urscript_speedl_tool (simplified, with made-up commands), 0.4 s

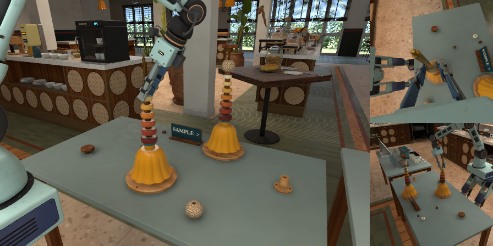R -121 192 736, -49 85 20, 37 0 93, 36. Base. Camera 524, 0 38 93, 100 0 0

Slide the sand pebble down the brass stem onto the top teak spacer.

speedl(in_tool([0.000, 0.000, 0.000, 0.00, 0.00, 0.00]), a=5)
rq_move(160)
set_base([0.000, 0.000, 0.000])
